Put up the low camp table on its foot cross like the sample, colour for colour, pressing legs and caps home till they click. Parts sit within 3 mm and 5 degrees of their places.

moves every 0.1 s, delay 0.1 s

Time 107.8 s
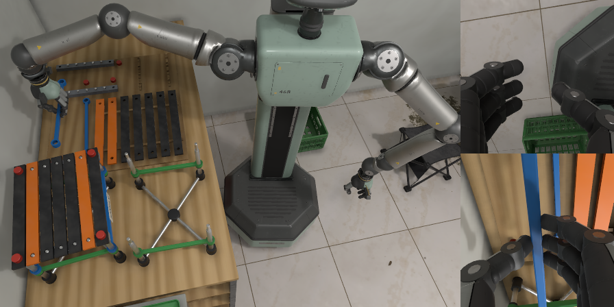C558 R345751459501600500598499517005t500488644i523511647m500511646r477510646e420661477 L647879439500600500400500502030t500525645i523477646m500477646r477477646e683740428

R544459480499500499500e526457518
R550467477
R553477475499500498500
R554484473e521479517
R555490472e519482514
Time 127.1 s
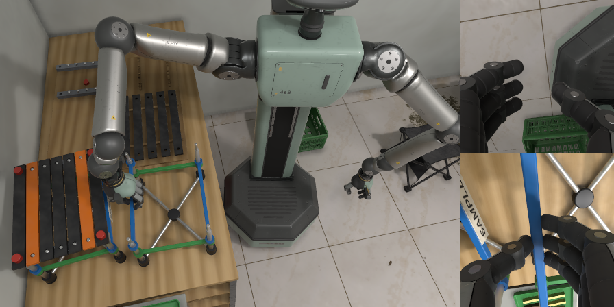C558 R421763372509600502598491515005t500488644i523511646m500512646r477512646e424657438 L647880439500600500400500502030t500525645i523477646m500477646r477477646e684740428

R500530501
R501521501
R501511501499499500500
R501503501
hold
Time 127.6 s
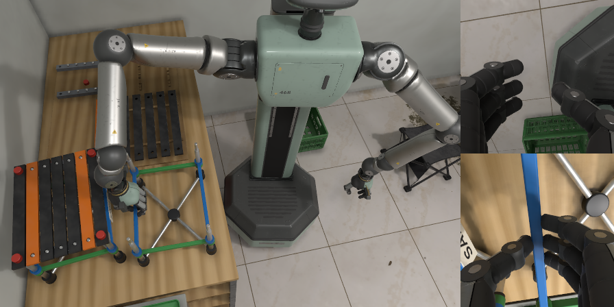C558 R421773372509600501598491515005t500488644i523511646m500511646r477511646e423662436 L647879439500600500400500502030t500525645i523477646m500477646r477477646e684740428

hold
R500499501t500524487i500482491m500485493r500484492
R500498501t500509497i500494498m500495498r500494498
Rt500499500i500501500m500501500r500501500
hold
Ri500501500m500501500
R501498501t500500499r500500499
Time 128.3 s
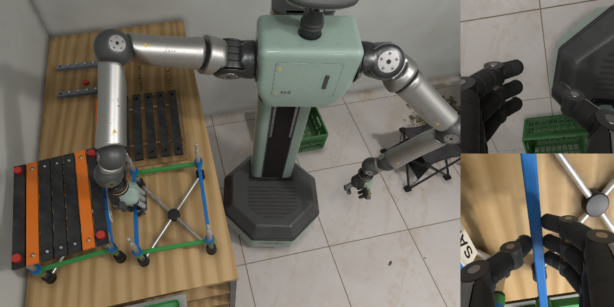C558 R421773372509600501598491515010t500486645i523513647m500513646r477513647e423662436 L647880439500600500400500502030t500525645i523477646m500477646r477477646e684740428

R501490501t500498500i500502500m500503500r500502500
R501479501t500494500i500506500m500505500r500506500
R501465501t500493500m500505500
R501454502t500495500i500504500r500504500
R501448501
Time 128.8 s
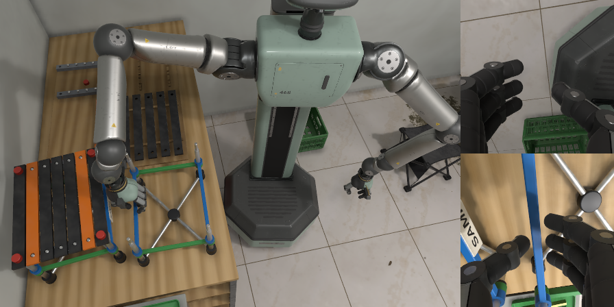C558 R421762372509600501598491515019t500481644i523518647m500518646r477518647e425655440 L647879439500600500400500502030t500525645i523477646m500477646r477477646e684740428

R501449501
R500458501
R500467502
R500477502
R500486501
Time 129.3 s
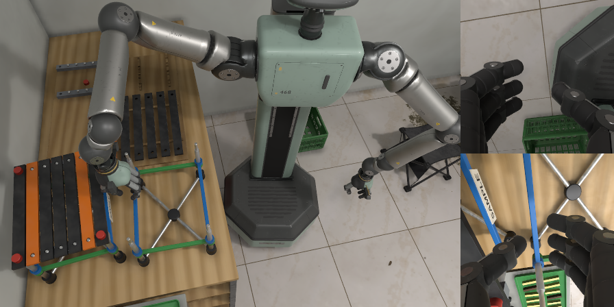C558 R422740372509600501598491516022t500479644i523519647m500519646r477519647e430645444 L647880439500600500400500502030t500525645i523477646m500477646r477477646e684740428

hold
R500498501
hold
hold
R497490504t500498500i500502500m500502500r500502500
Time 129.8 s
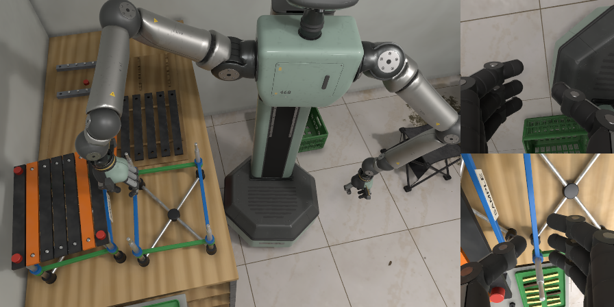C558 R421737372509600501598491516022t500479644i523519647m500519646r477519647e430645444 L647880439500600500400500502030t500525645i523477646m500477646r477477646e684740428

R491481509t500494500i500506500m500506500r500506500
R484482515t500491500i500509500m500509500r500509500
R479488519t500489500i500511500m500511500r500511500
R481494517t500488500i500512500m500512500r500512500
R487498511t500487500i500512500m500512500r500512500
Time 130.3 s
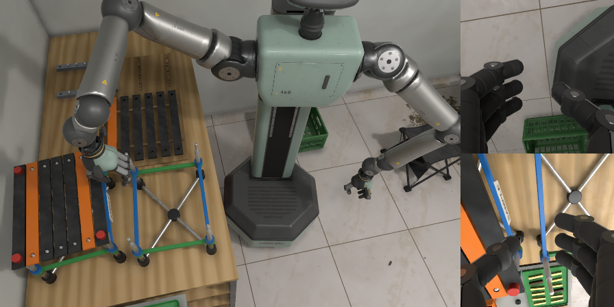C558 R413731379509600501598491516043t500469645i523530647m500530647r477530647e431642449 L647880439500600500400500502030t500525645i523477646m500477646r477477646e684740428

R495500505t500487500i500512500m500512500r500512500
Rt500488500i500511500m500511500r500511500
R501499501
hold
hold
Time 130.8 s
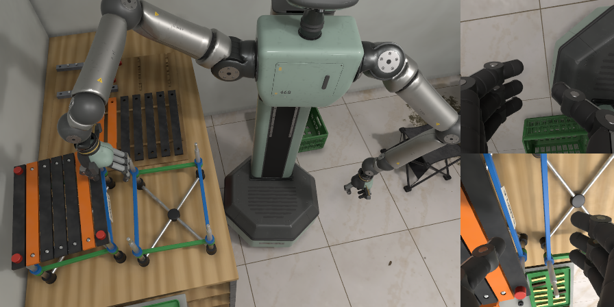C558 R412731380509600501598491516071t500455645i523544647m500544647r477544647e431642449 L647880439500600500400500502030t500525645i523477646m500477646r477477646e684740428

B500500497
B500500488
B500499473
B500499458
B500499445
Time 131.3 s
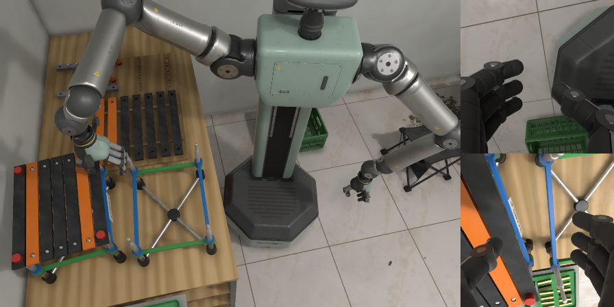C558 R405731391509600500599491508072t500454645i523544647m500544647r477544647e429642459 L643880432500600500400500509030t500525645i523477646m500477646r477477646e679740418

B501499437
B501499431
R501499501 B500499430
B500499432
B501499439
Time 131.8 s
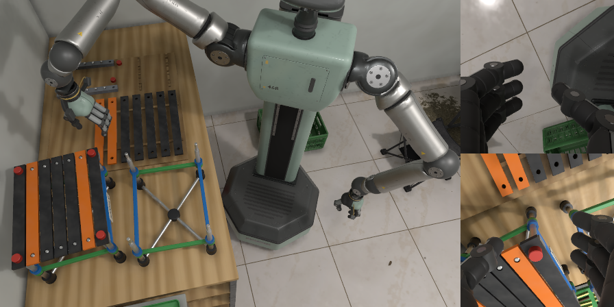C558 R387731432509600498598491483072t500454645i523544647m500544647r477544647e427642492 L628880412500600500406500534030t500525645i523477646m500477646r477477646e660740390

B501499448
B500499462
B500500477
hold
hold
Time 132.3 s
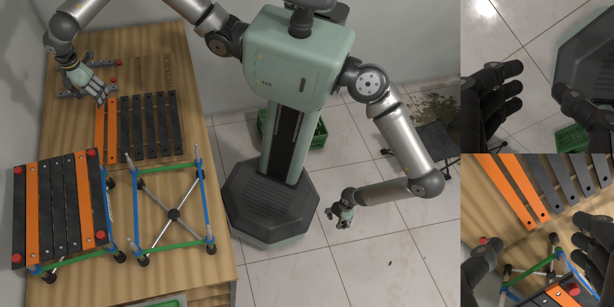C558 R382731454509600497595491471072t500454645i523544647m500544647r477544647e430642508 L619879404500600500411500545030t500525645i523477646m500477646r477477646e647740377

hold
hold
hold
R496500513
R490502526
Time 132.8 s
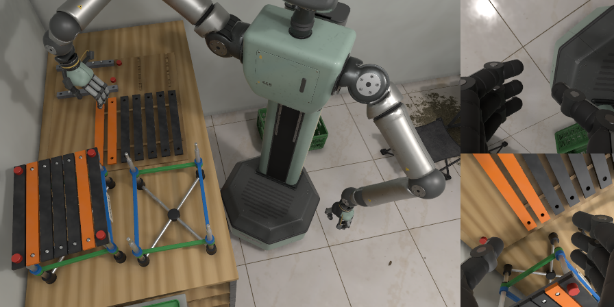C558 R381731455509600497595491471072t500454645i523544647m500544647r477544647e430642508 L619880404500600500411500545030t500525645i523477646m500477646r477477646e648740378

R484507541499497500500
R480512554499493500500
R478516560499485501500
R479519558499477502500
R480521557499471502500
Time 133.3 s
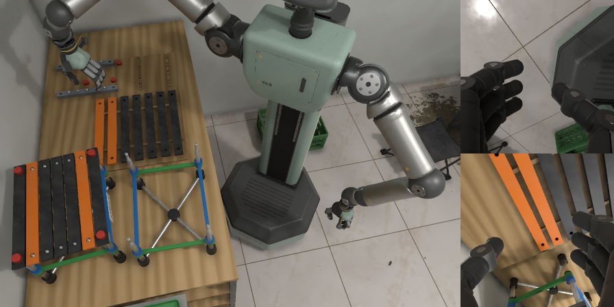C558 R370739482508600496599492493072t500454645i523544647m500544647r477544647e431646519 L619879404500600499411500545030t500525645i523477646m500477646r477477646e648740378

R481523557499469502500
R482524556499468503500
R482526557499466503500
R483527557499465503500
R484528556499465502500
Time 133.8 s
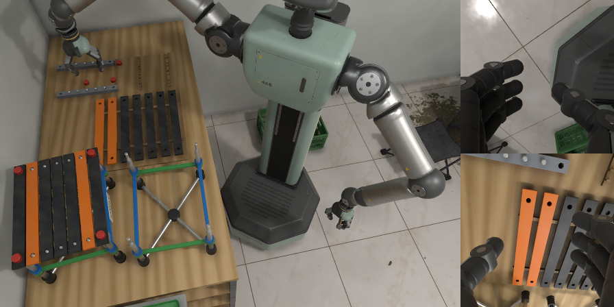C558 R360753513506600497586497552072t500454645i523544647m500544647r477544647e429650522 L619879404500600499411500545030t500525645i523477646m500477646r477477646e648740378

R484529556500464502500
R484529555500464503500
R485531555499463503500
R486531553499464503500
R487532553500463502500
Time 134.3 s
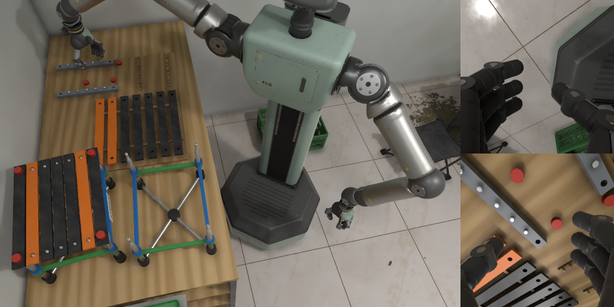C558 R351770542503600497534501594072t500454645i523544647m500544647r477544647e423664524 L619879404500600499411500545030t500525645i523477646m500477646r477477646e648740378

R488533553501463502500
R490530545501469502500
R493523533500479502500
R496515521500489502500
R498509513500496501500
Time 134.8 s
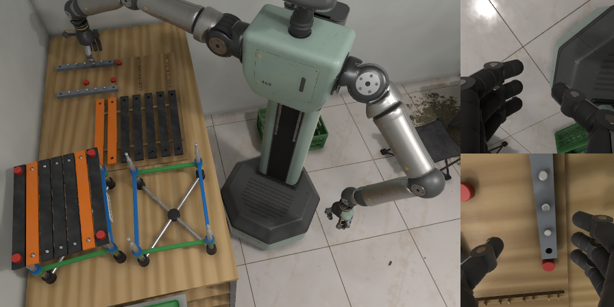C558 R346785564501600498486502599072t500454645i523544647m500544647r477544647e419686529 L619879404500600499411500545030t500525645i523477646m500477646r477477646e647740378

R500503506
hold
hold
hold
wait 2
R502499500
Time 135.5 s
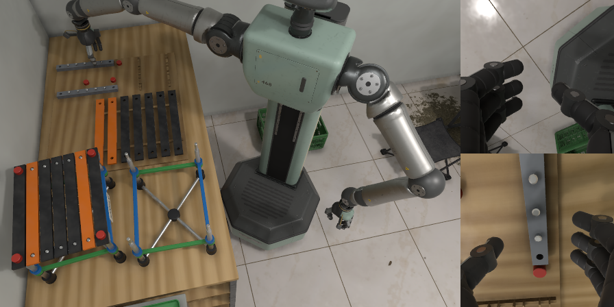C558 R346786565501600499486501599072t500454645i523544647m500544647r477544647e419689529 L619879404500600500411500545030t500525645i523477646m500477646r477477646e648740378

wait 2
R501498500
hold
R501505500t500504500i500497500m500496500r500497500
R501517500t500508500i500493500m500493500r500493500
R501523500t500511500i500490500m500490500r500490500
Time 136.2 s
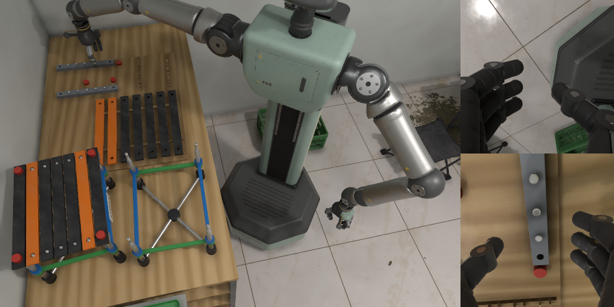C558 R346788565501600499486501599070t500455645i523543647m500543647r477543647e419692529 L619879404500600500411500545030t500525645i523477646m500477646r477477646e647740378

R501521501t500512500i500488500m500489500r500488500
R500513501t500512500i500488500m500488500r500488500
R501507500t500512500i500488500m500488500r500488500
R502503500t500512500i500488500m500488500r500488500
Rt500512500i500488500m500488500r500488500
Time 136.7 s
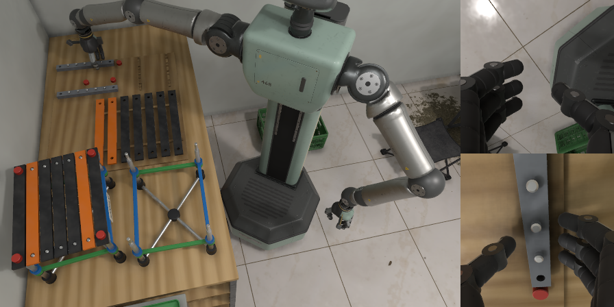C558 R346797565501600499486502599038t500471645i523527647m500527647r477527647e419699529 L619879404500600499411500545030t500525645i523477646m500477646r477477646e648740378

R501500501t500503499i500497499m500498499r500498499
R501501501t500515495i500491497m500492497r500492497
Rt500528487i500485494m500485495r500485495
Rt500536480i500479492m500479493r500479493
hold
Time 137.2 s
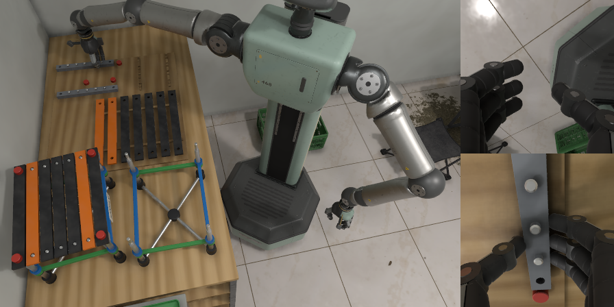C558 R346798565501600499486501599020t500481644i523519646m500519646r477519646e419700529 L619879404500600499411500545030t500525645i523477646m500477646r477477646e648740378

Ri500480492r500480492
Rt500533481m500480492
hold
hold
R502488500
R502475499500501500500
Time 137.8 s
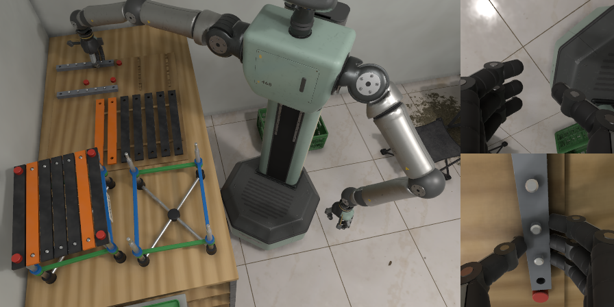C558 R346797565502600499486502599019t500481643i523518646m500518646r477518646e419698529 L619879404500600499411500545030t500525645i523477646m500477646r477477646e648741378

R505463494500507501500
R511461486500516501500
R518464476499526500500
R523471466499534500500e513450502
R526475459499537500500e518454505
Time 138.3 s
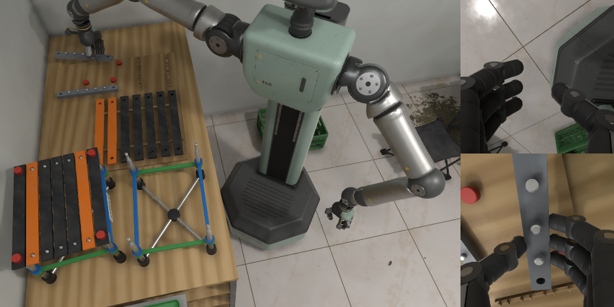C558 R352779555500600498523502597019t500481643i523518646m500518646r477518646e423671529 L619880404500600500411500545030t500525645i523477646m500477646r477477646e648740378

R529476455499536499500
R530476453499535499500
R530477450499534499500
R530478450499532499500
R530479449499531499500
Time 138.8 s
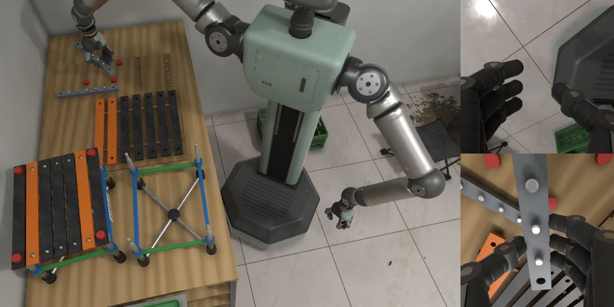C558 R367766528501600497577501564019t500481643i523518646m500518646r477518646e435652533 L619879404500600500411500545030t500525645i523477646m500477646r477477646e648740378

R529480450500530499500
R530480449500530499500
R529481450499528499500
R529481448499528499500
R529482449499527499500
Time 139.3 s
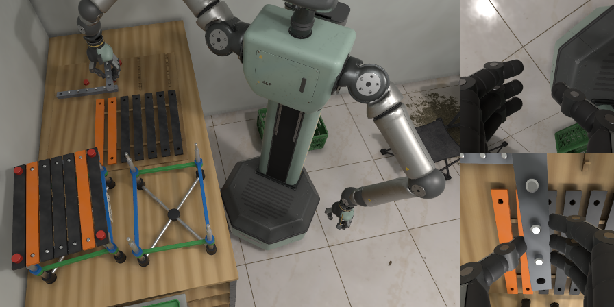C558 R382756501501600497599500516019t500481643i523518646m500518646r477518646e441647537 L619880404500600500411500545030t500525645i523477646m500477646r477477646e648741378

R529483448499527499500
R528483448499527499500
R529484448500526499500
R528485449500525499500
R529485447499526499500
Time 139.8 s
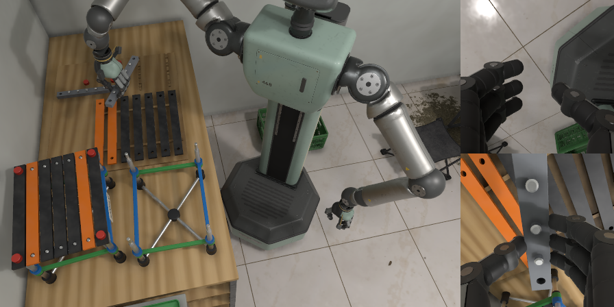C558 R397747472501600497595499467019t500481643i523518646m500518646r477518646e437649533 L619880404500600500411500545030t500525645i523477646m500477646r477477646e648741378

R528486448499526499500t500532482e486497474
R528486448499525498500e487491467
R529486446499525498500e486492463
R529487446499526499500e488492461
R528489447499526499500e492489457
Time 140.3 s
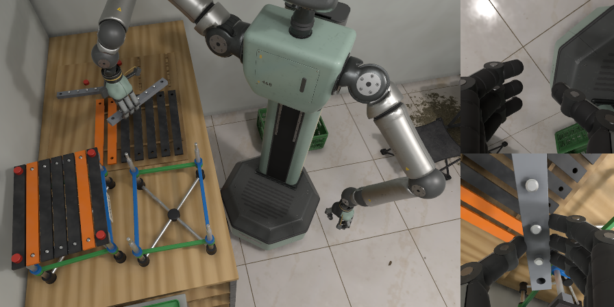C558 R412740444501600497569497427019t500481643i523518646m500518646r477518646e429646516 L619880404500600500411500545030t500525645i523477646m500477646r477477646e647740378

R527489447499526499500e495488454
R527490447499526499500e497490452
R527492446499527499500
R523496454499525498500
R518500465498521499500
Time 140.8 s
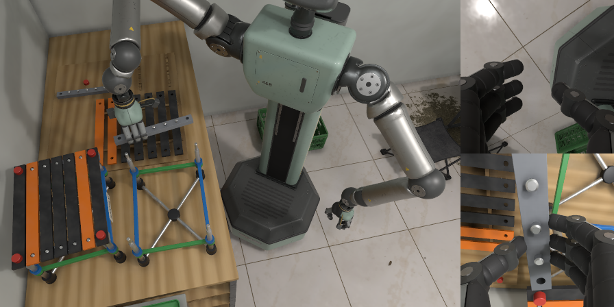C558 R426736416502600497527497404019t500481643i523518646m500518646r477518646e429640491 L619880404500600500411500545030t500525645i523477646m500477646r477477646e647740378

R511503479498512499500
R505504490499504499500
R501503497
R500500500
hold
